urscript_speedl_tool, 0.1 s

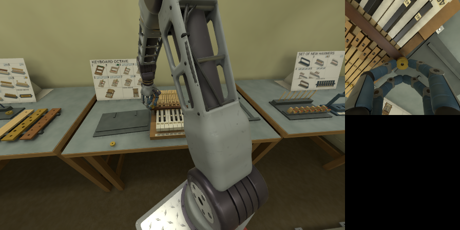R -140 444 579, -5 100 4, -61 0 -79, 20, tips 19 -18 146, 18 18 146, -18 6 142, -18 -6 142. Base. Head -35 43. Camera 542, 0 68 74, 100 0 0

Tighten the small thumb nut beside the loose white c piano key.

speedl(in_tool([0.004, -0.035, 0.000, 0.16, 0.02, 2.16]), a=5)
rq_move(245)
set_thumb([-0.001, -0.022, 0.010])
set_index([0.000, 0.029, 0.016])
set_middle([0.000, 0.028, 0.015])
set_ring([0.000, -0.025, 0.011])
set_base([0.000, 0.000, 0.00])
set_head([0.00, 0.00])
